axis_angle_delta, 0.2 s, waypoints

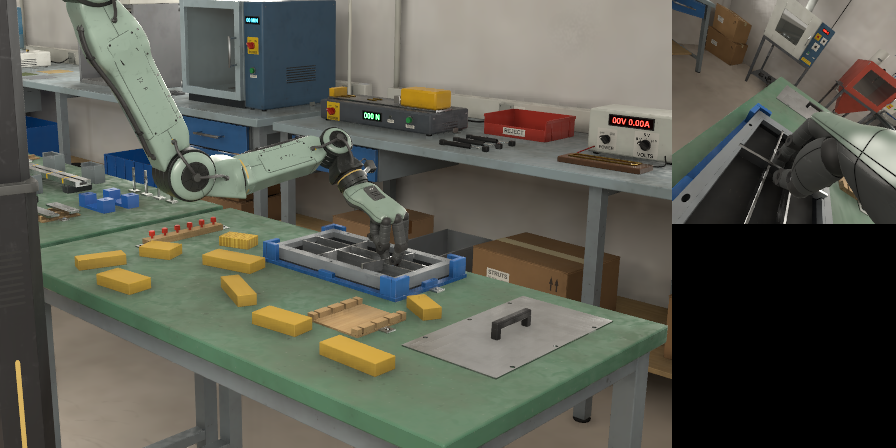R 652 -114 40, 7 -7 -100, 21 -97 8, 0, tips 19 46 148, 31 63 151, 8 64 149, -13 51 67. Base. Camera -472 -1691 624, 51 82 -26, 85 -53 0

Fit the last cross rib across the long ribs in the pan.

position: -0.1 0.0 -0.6; rotation: 0.63 -0.71 -0.31 0.1; thumb: 0.2 1.9 -0.7; index: -0.3 -1.1 -0.4; middle: 0.0 -0.7 -0.3; ring: 0.0 0.0 0.0
base: 0.0 0.0 0.0
